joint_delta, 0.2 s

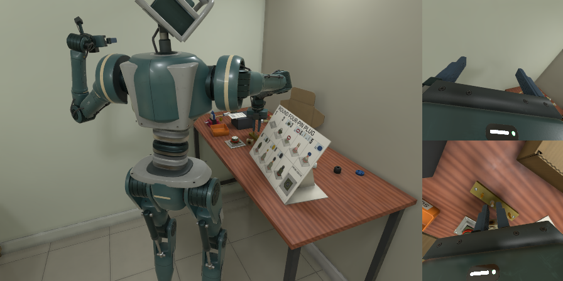R joints 79 30 -109 57 -85 64 31, 573 -259 60, 1 0 -100, -5 -100 0, 17. L joints 19 49 61 142 -119 97 16, 328 457 560, 98 19 -7, 19 -98 2, 110. Torso joints 480. Base. Camera -773 -374 674, 86 25 -46, 26 -96 -3

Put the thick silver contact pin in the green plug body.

R480487501473500487488500 B500500500
